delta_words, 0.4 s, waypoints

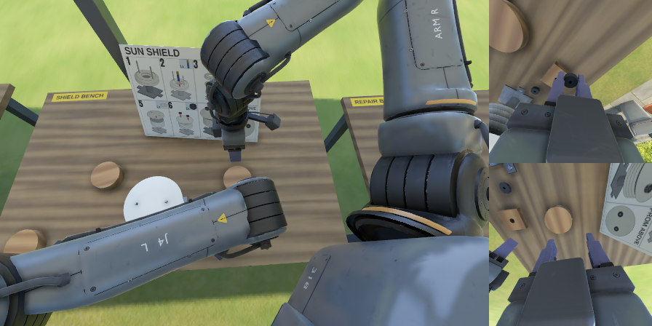R -26 500 259, 0 100 0, -6 0 100, 60. L 15 587 59, 0 100 0, 54 0 -84, 26. Camera 682, 0 92 39, 100 0 0

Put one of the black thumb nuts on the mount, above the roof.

R down 1 L left 79 up 57 away 20 ccw 32 close 25
